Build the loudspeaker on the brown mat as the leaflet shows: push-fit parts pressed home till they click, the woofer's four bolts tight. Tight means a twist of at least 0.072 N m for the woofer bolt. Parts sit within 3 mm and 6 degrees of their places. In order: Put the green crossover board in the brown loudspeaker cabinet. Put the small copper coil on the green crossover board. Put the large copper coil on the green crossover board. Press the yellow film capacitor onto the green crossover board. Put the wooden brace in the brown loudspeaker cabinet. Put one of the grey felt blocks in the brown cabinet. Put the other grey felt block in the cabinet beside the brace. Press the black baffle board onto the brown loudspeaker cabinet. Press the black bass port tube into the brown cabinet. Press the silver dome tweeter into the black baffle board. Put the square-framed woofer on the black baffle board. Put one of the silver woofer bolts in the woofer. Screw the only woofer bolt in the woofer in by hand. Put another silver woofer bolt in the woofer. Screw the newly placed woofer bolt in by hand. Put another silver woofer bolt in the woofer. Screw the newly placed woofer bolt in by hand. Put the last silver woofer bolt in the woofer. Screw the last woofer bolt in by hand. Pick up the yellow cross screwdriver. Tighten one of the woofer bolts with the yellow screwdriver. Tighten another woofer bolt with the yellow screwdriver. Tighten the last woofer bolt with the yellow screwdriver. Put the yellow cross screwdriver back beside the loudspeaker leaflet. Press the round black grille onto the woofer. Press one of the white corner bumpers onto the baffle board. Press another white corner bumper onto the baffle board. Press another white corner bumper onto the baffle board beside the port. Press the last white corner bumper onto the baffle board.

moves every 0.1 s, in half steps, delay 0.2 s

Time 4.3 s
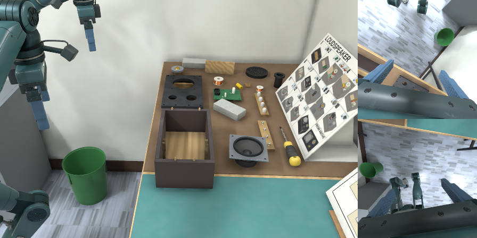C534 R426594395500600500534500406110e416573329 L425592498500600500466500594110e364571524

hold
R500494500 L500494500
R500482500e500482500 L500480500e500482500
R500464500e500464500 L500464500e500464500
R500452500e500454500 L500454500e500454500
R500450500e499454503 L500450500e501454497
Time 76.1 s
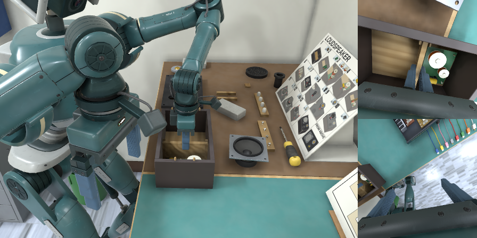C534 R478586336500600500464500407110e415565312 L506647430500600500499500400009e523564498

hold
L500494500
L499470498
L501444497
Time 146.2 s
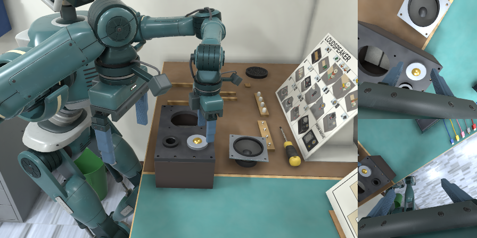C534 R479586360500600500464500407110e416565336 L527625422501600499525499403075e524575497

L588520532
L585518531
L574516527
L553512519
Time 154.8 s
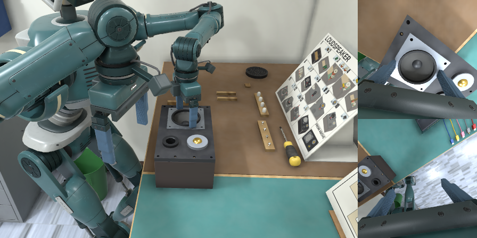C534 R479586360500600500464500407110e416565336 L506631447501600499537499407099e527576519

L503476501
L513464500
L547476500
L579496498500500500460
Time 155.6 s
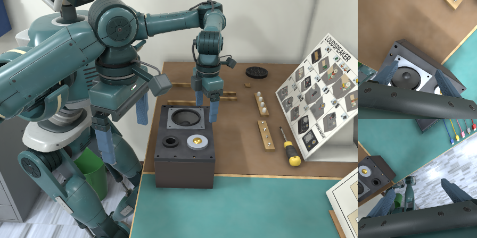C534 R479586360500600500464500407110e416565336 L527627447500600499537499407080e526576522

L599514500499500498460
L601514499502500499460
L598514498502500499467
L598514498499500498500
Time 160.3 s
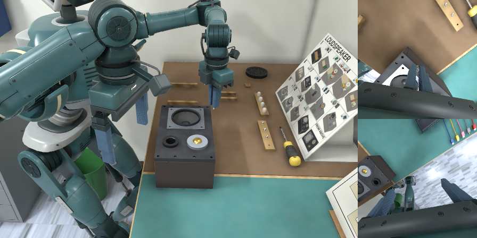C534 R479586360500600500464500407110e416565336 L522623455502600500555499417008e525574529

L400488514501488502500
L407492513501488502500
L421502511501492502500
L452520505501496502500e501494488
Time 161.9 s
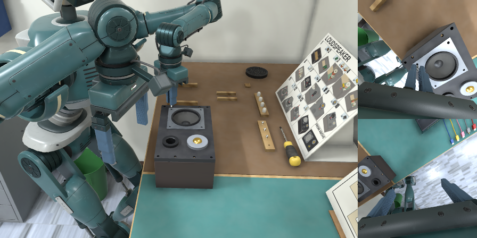C534 R479586360500600500464500407110e416565336 L495625458501600499563499423008e525571527

L499512498
L500512500
L500512500
L500510500
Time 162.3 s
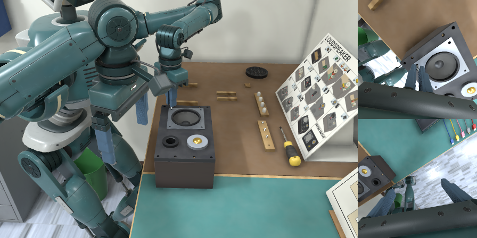C534 R479586360500600500464500407110e416565336 L495628458500600499563499423008e525572527

L500510500
L500508500
L500508500
L500508500
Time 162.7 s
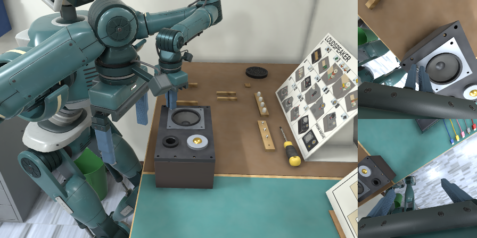C534 R479586360500600500464500407110e416565336 L495630458501600499563499423008e526573527

L500508500
L500500500
hold
hold
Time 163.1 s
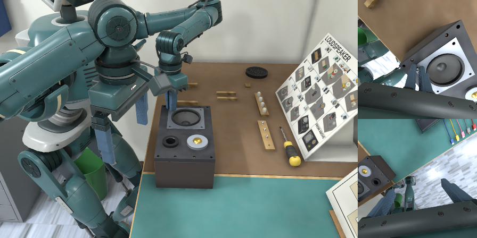C534 R479586360500600500464500407110e416565336 L495631458500600499563499423008e526574527

hold
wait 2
L502500499500544500500
L502500499499588498500
L502500499499604498500
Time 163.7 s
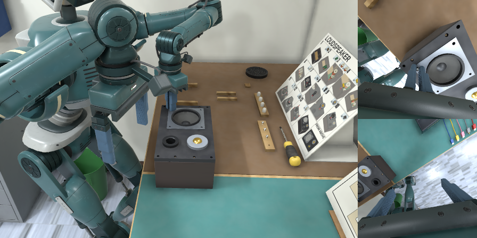C534 R479586360500600500464500407110e416565336 L495631458500600499553499415008e526574527

L502500499501606497500
L502500499501606497500
L502500499499606498500e500506500
L502500499499608498500
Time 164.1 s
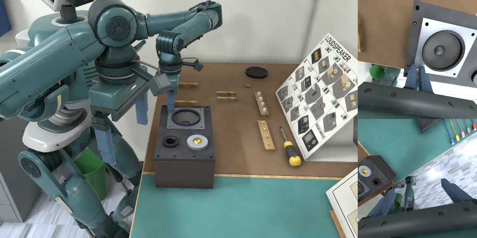C534 R479586360500600500464500407110e416565336 L495631458501600499477499403008e526578526

L502500499499608498500
L502500499499608498500
L502500499499606498500
L502500499501606497500
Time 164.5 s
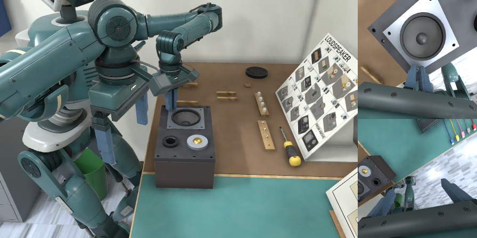C534 R479586360500600500464500407110e416565336 L495631458500600499414500450008e526580527

L502500499501606497500e501504497
L502500499499608498500
L502500499499606498500
L502500499499606498500
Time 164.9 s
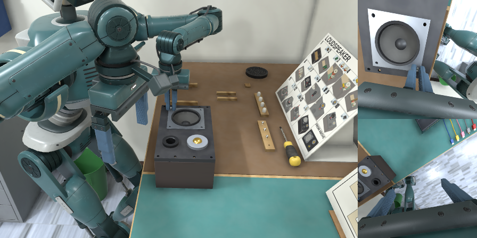C534 R479586360500600500464500407110e416565336 L495631458500600499404500528008e527582526

L502500499501606497500
L502500499501608497500
L502498499499606498500e499504498
L502498499499606498500
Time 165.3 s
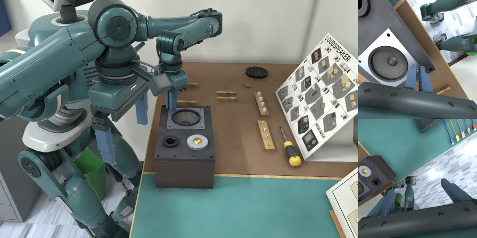C534 R479586360500600500464500407110e416565336 L495631458500600499453501588008e527584526

L502498499499608498500
L502498499501608497500
L502498499501606497500e501502497
L502498499499606498500
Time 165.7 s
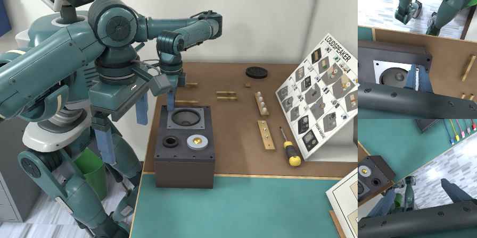C534 R479586360500600500464500407110e416565336 L495631458500600499531501595008e527586526

L502498499499608498500
L502498499501606497500
L502498499501606497500
L502498499501606497500e500500496
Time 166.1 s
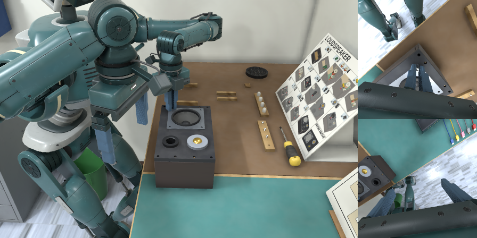C534 R479586360500600500464500407110e416565336 L495631458500600499590500543008e527587525

L502498499499600498500
L502498499499562498500
L502498499499514498514
L502498499500458500506
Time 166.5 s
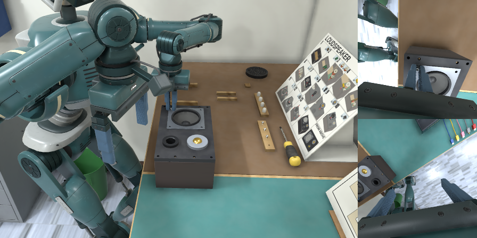C534 R479586360500600500464500407110e416565336 L495631458500600499598500479008e527588525

L502498499500414500500
L500500500500394500500
L498500501501390502500e499488503
L498500501499390503500
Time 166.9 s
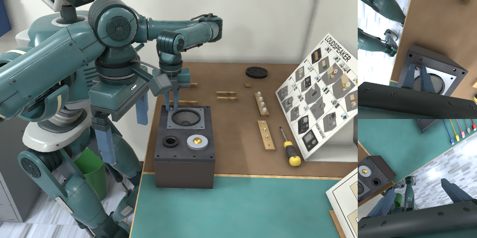C534 R479586360500600500464500407110e416565336 L495631458501600500592499540014e527587525

L500500500498392501500
L500500500500390500500
L500500500501390502500
L500500500499390503500
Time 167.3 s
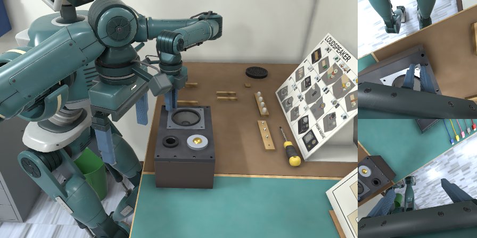C534 R479586360500600500464500407110e416565336 L495631458501600500533500594014e527585525

L500500500499392503500e499488507
L500500500498392501500
L500500500500390500500
L500500500501390502500
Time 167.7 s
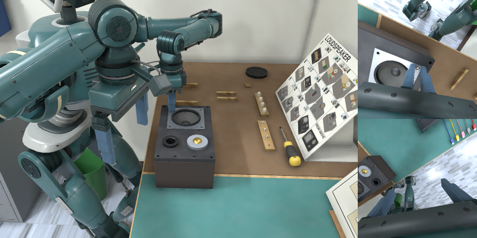C534 R479586360499600500464500407110e416566336 L495631458501600499454501589014e527584526

L500500500499390503500
L500500500498390501500
L500500500500392500500
L500500500501390502500
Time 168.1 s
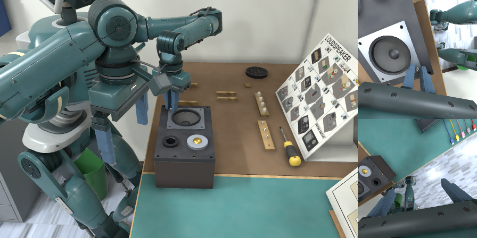C534 R479586360500600500464500407110e416565336 L495631458500600499407501536014e527582526

L500500500499390503500
L500500500498390501500e499484503
L500500500500390500500
L500500500501390502500
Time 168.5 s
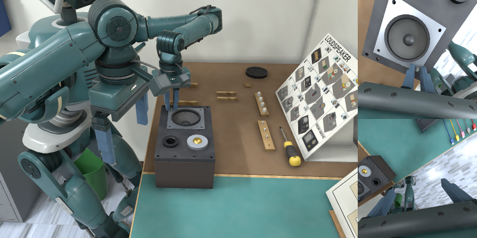C534 R479586360500600500464500407110e416565336 L495630458501600498415500447014e526580527

L500502500501390502500
L500500500500392500500
L500500500500392500500e498484501
L500500500498392501500
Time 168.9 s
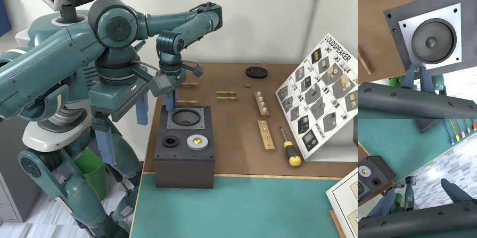C534 R479586360500600500464500407110e416565336 L495631458501600499472499404014e526578526

L500500500499390503500
L500498500499390503500
L500500500501398502500
L500500500500436500500
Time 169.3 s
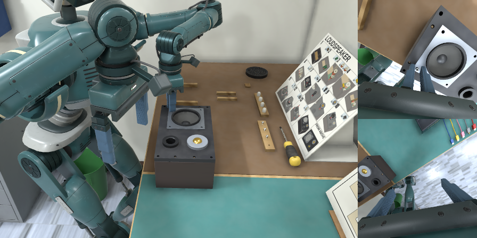C534 R479586360500600500464500407110e416565336 L495631458501600499551499414014e526575527

L500500500500478500500
hold
hold
L500500500500500500486
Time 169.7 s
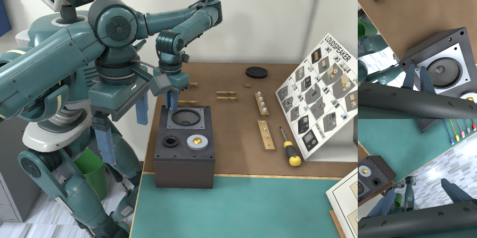C534 R479586360500600500464500407110e416565336 L495631458501600499573499432014e526574527

hold
hold
hold
L502500499500524500500
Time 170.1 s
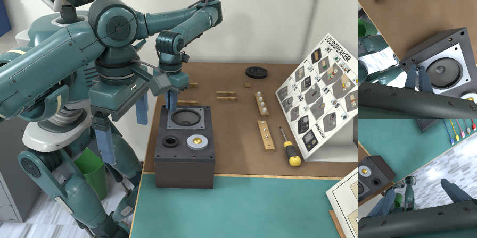C534 R479586360500600500464500407110e416565336 L495631458501600499573499432008e526574527

L502500499500568500500
L502500499501600497500e501504497
L502500499501608497500
L502500499501610497500
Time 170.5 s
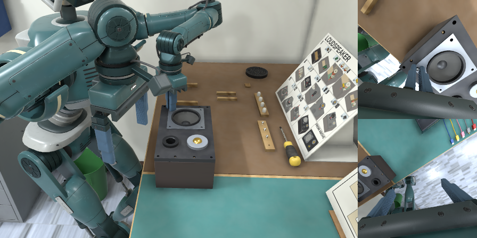C534 R479586360500600500464500407110e416565336 L495631458500600499537499407008e526575527

L502500499499610498500
L502500499499610498500
L502500499501610497500
L502500499501608497500e501506497
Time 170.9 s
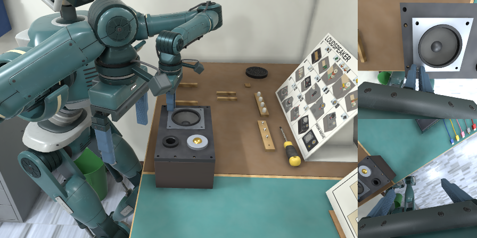C534 R479586360500600500464500407110e416565336 L495631458501600499457500410008e526578526

L502500499499610498500
L502500499499610498500
L502500499501610497500
L502500499501610497500
